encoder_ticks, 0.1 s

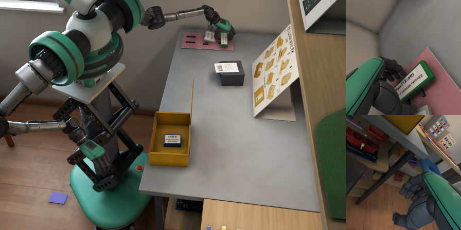R joints -42 60 -42 128 -58 -62 103, 157 -228 745, 19 -9 -98, 98 -8 19, 40, tips 15 19 124, 21 75 125, 4 75 126, -13 74 122, -27 77 109. L joints -1 52 39 47 52 -46 -42, 284 819 834, -11 25 -96, -92 -40 0, 66, tips 15 -7 124, 21 -87 125, 4 -87 125, -13 -88 121, -28 -90 109. Torso joints 321. Base. Camera 892 -953 2000, -34 63 -70, 89 47 -1
1567,2733,1568,3504,1387,1348,3217,40,15,19,124,21,75,125,4,75,126,-13,74,122,-27,77,109,2039,2641,2495,2583,2636,1521,1566,66,15,-7,124,21,-87,125,4,-87,125,-13,-88,121,-28,-90,109,321,0,0,2048

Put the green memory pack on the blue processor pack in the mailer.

1567,2733,1568,3504,1388,1349,3217,40,15,20,124,21,75,125,4,75,126,-13,74,122,-28,77,109,2039,2642,2494,2582,2636,1521,1566,58,15,-13,124,21,-81,125,4,-81,125,-13,-82,121,-28,-84,109,321,0,0,2048
